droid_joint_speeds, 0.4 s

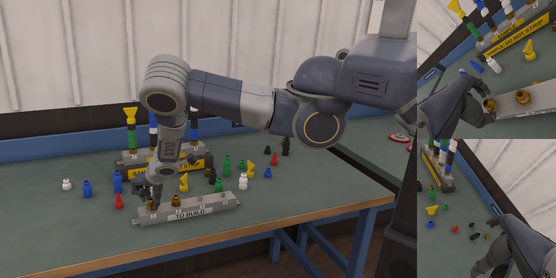R joints 94 59 -63 111 65 -86 2, 408 -418 1107, 0 0 -100, 100 0 0, 96, tips 15 -12 123, 24 105 124, 6 106 125, -10 40 66, -21 39 60. L joints 39 98 -146 86 12 -16 115, 558 256 916, 6 0 -100, -98 18 -6, 41, tips 15 -19 124, 24 -74 125, 6 -74 125, -10 -40 66, -21 -39 59. Torso joints 686. Base. Camera -221 866 1555, 61 -68 -40, -74 -67 2

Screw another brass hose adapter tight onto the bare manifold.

[0.00, 0.00, 0.00, 0.00, 0.00, 0.00, -0.01, 0.00, 0.000, 0.000, 0.000, 0.000, 0.000, 0.000, 0.000, 0.000, 0.000, 0.000, 0.000, 0.000, 0.000, 0.000, 0.000, -0.06, -0.56, 0.88, -0.10, 1.19, -1.86, -0.07, 0.58, 0.000, 0.000, 0.000, 0.000, 0.000, 0.000, 0.000, 0.000, 0.000, 0.000, 0.000, 0.000, 0.000, 0.000, 0.000, 0.001, 0.000, 0.000, 0.000]
